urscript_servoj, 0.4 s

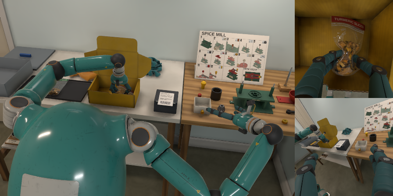R joints -12 50 87 103 -47 87 -120, 282 -541 1026, 80 55 -26, 49 -83 -27, 126, tips 0 -75 146, 12 74 147, -12 74 147. L joints 117 31 -68 82 -105 95 -15, 574 -37 853, 24 4 -97, 0 -100 -4, 22, tips 0 28 145, 12 -8 147, -12 -14 146. Torso joints 347. Base. Camera -647 -346 1702, 81 11 -57, 15 -99 3
servoj([-0.2155, 0.8655, 1.5164, 1.8011, -0.8276, 1.5109, -2.1012]) # right
rq_move(0) # right
set_thumb([0.000, -0.075, 0.146]) # right
set_index([0.012, 0.074, 0.147]) # right
set_middle([-0.012, 0.074, 0.147]) # right
servoj([2.0415, 0.5339, -1.1936, 1.4248, -1.8360, 1.6571, -0.2650]) # left
rq_move(210) # left
set_thumb([0.000, 0.028, 0.145]) # left
set_index([0.012, -0.008, 0.147]) # left
set_middle([-0.012, -0.014, 0.146]) # left
set_torso([0.347])
set_base([0.000, 0.000, 0.0000])

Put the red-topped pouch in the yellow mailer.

servoj([1.9976, 0.5254, -1.2208, 1.4293, -1.8729, 1.6147, -0.2558]) # left
rq_move(122) # left
set_thumb([0.000, 0.046, 0.145]) # left
set_index([0.012, -0.042, 0.147]) # left
set_middle([-0.012, -0.043, 0.147]) # left
